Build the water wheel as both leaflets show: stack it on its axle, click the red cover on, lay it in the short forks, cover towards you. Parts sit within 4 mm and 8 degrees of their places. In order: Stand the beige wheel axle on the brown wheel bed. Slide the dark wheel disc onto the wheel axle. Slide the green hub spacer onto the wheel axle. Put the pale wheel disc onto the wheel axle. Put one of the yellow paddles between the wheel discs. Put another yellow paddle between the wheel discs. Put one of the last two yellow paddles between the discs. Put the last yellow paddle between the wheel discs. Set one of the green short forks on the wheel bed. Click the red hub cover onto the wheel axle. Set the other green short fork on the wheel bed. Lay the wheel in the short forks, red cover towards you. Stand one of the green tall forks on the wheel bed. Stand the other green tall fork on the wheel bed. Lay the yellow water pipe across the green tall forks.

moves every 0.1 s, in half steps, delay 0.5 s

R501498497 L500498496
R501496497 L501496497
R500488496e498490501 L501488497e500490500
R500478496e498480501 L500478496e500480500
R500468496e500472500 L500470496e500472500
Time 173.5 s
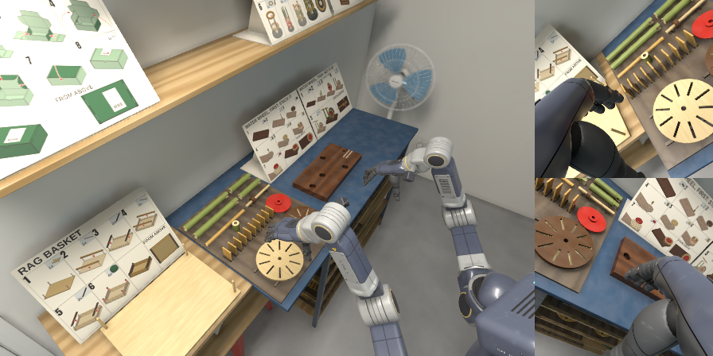C542 R594685435500600500427500568096t515488623i521606624m504606625r487607622l472604602e656698415 L514682378500600500573500432096t515512623i521394624m504394625r487393622l472396602e567695339

R501460497e500464500 L501462497e497464499
R499452498e497456499 L501452497e496454500
R498448496e496452500 L498448496e497450499
R500450496e498454501 L498452496e497454499
R500454496e500456500 L500456496e498458501
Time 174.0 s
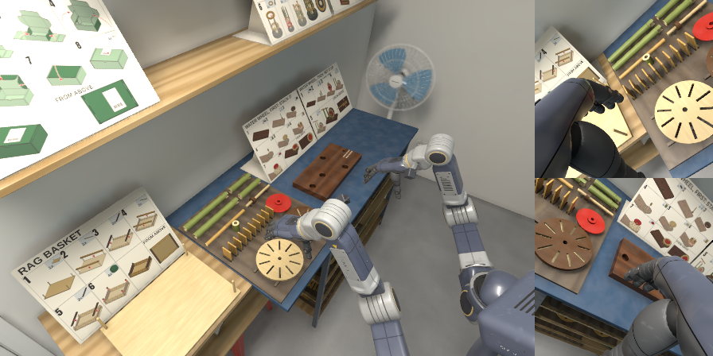C542 R594682435500600500427500568096t515488623i521606624m504606625r487607622l472604602e655695415 L514679378500600500573500432096t515512623i521394624m504394625r487393622l472396602e567692339

R501456497e500460500 L500458496e500458500
R501458497e498460501 L501458497e500458500
R500458496e498460501 L501456497e497458499
R500460496e498462501 L500458496e498460501
R500458496e500460500 L500460496e498460501
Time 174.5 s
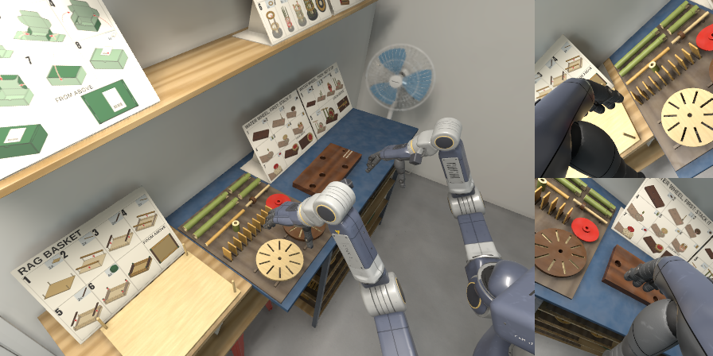C542 R594669435500600500427500568096t515488623i521606624m504606625r487607622l472604602e655683415 L514666378500600500573500432096t515512623i521394624m504394625r487393622l472396602e567679339

R501456497e500458500 L501458497e498460501
R501456497e498458501 L501456497e498458501
R500456496e498460501 L500458496e500458500
R498458496e498460501 L498458496e500460500
R498456496e500458500 L498456496e498458501
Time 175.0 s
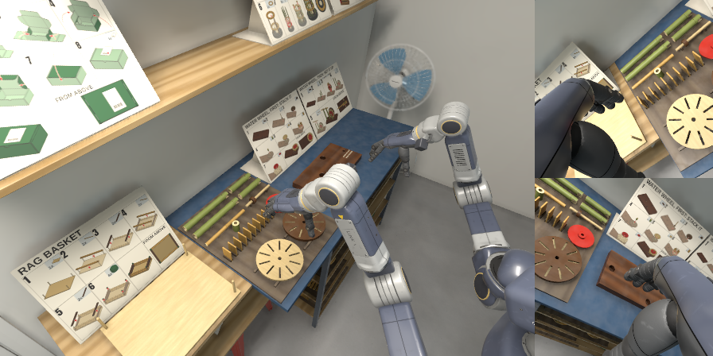C542 R594657435500600500427500568096t515488623i521606624m504606625r487607622l472604602e655671415 L514654378500600500573500432096t515512623i521394624m504394625r487393622l472396602e567668339

R500454496e500458500 L500456496e498456501
R501454497e500456500 L500454496e500456500
R501456497e500458500 L500456496e500456500
R500456496e498460501 L501458497e498460501
R500458496e498462501 L501460497e498462501
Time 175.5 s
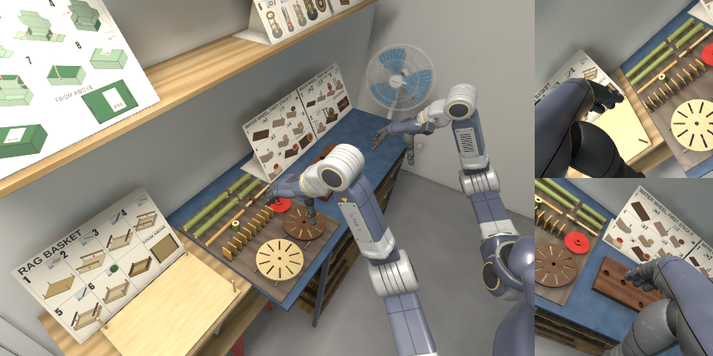C542 R593645435500600500427500568096t515488623i521606624m504606625r487607622l472604602e655659415 L514642378500600500573500432096t515512623i521394624m504394625r487393622l472396602e567656339

R500466496e503466501 L500466496e501466502
R500474496e503476501 L500476496e503474501
R501484497e500486500 L500484496
hold
hold
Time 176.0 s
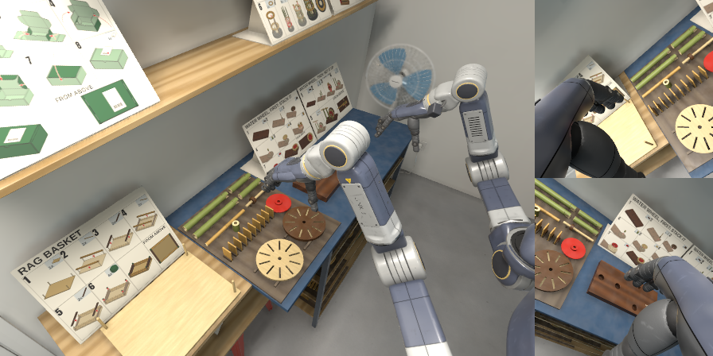C542 R593633435500600500427500568096t515488623i521606624m504606625r487607622l472604602e655647415 L514630378500600500573500432096t515512623i521394624m504394625r487393622l472396602e567644339

hold
hold
hold
Lm500503500
Li498500500m500520498r500513502l500503502
Li496500500m500547483r500540494l502524507
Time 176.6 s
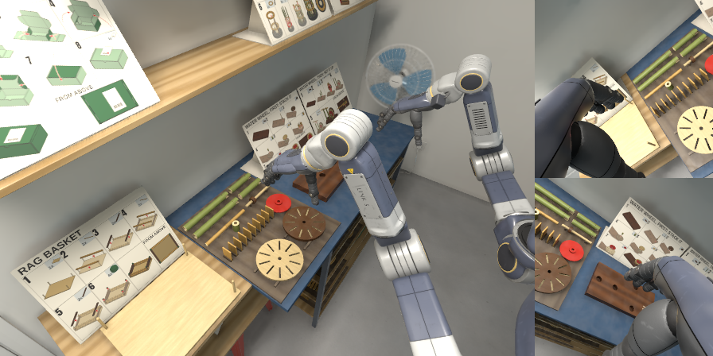C542 R594629435500600500427500568096t515488623i521606624m504606625r487607622l472604602e656641415 L514625378500600500573500432096t515512623i521394624m504394625r487393622l472396602e567638339

Li495500500m502555459r502561468l506556494
Lm502538455r503550450l507560465
Li498500500m502514468r502524457l504536454
Lr501505479l501509466
hold
Lr500499495l501499495
Rm500497500
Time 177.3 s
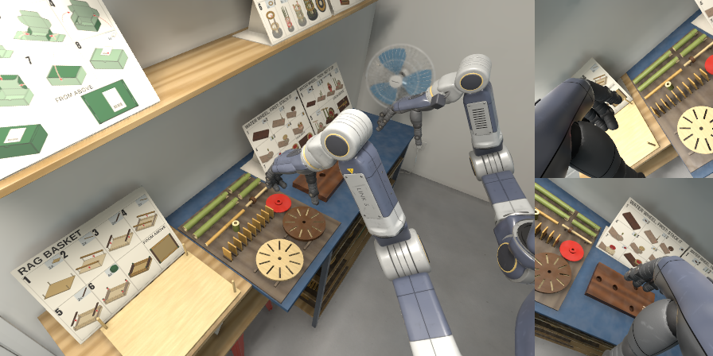C542 R594629435500600500427500568096t515488623i521606624m504606625r487607622l472604602e656641415 L514625378500600500573500432079t515512623i517394624m504442606r487437613l474425609e567638339

Ri498500500m500480498r500487501l500497502 Lr500500498
Ri496500500m501453483r500460494l502476507 Lr500500499
Ri495500500m502445459r502439468l506444494
Rm502462455r503450451l507440465
Ri498500500m501486468r502477458l504464454
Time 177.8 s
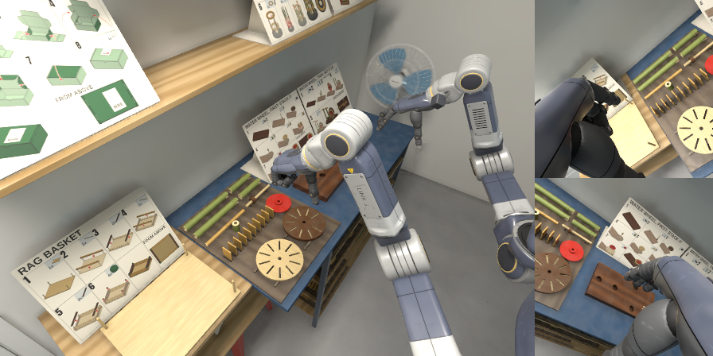C542 R594629435500600500427500568096t515488623i521606624m504606625r487607622l472604602e656641415 L514625378500600500573500432072t515512623i515394624m506456575r490461569l478462561e567638339

Rr501496479l501492468
Rl500501486
Rr500500494l501501494
B502497500
B505491501
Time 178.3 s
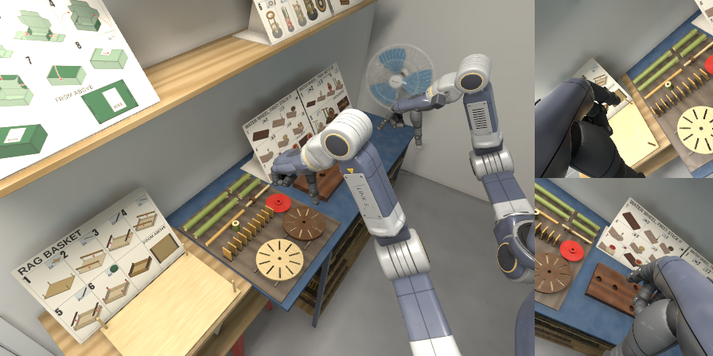C542 R594629435500600500427500568073t515488623i516605624m506546588r489544591l477547595e656641415 L514625378500600500573500432072t515512623i515394624m506456575r490460567l479461560e567638339

B510484503
B515476504
B519468504
B523462505
B527457507
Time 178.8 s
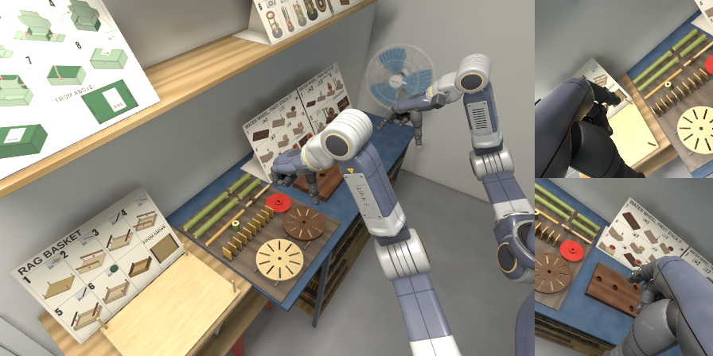C542 R594628435500600500427500568072t515488623i515605624m506544575r490540567l479539560e656641415 L514625378500600500573500432072t515512623i515394624m506456575r490460567l479461560e567638339

R503498496 B530452507
B532448508
R501498497 B533445508
B534444508
B535443508
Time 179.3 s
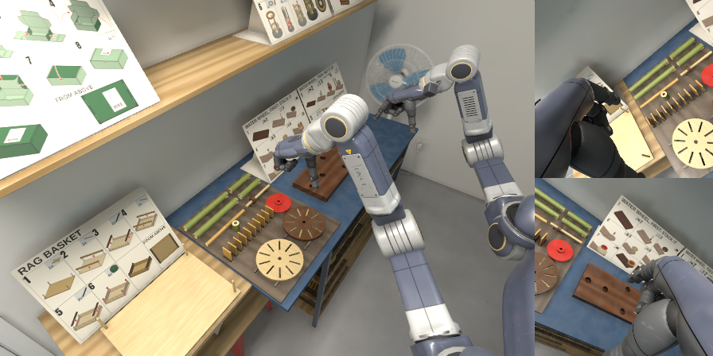C542 R595629452500600500426500567072t515488623i515606624m506544575r490540566l479539559e657641433 L516625394500600500574500433072t515512623i515394624m506456575r490460567l479461560e570638355

B535443509
B534445508
B533448508
B530451507
B527456507
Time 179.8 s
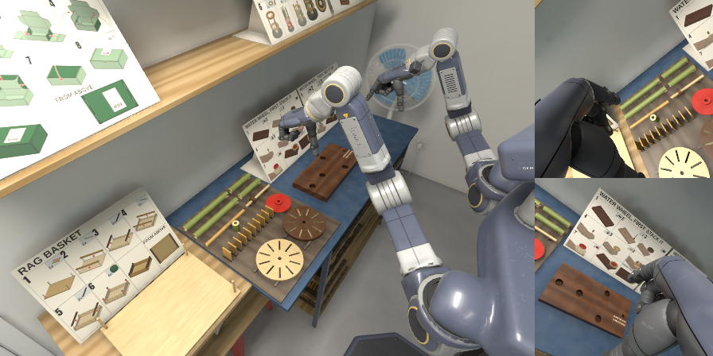C542 R597629485500600500424500565072t515488623i515606624m506544575r490540566l479539559e659641468 L519625424500600500576500435072t515512623i515394624m506456575r490460567l479461560e575638388

B524461506
B520467505
B516474503
B511482502
B507489502
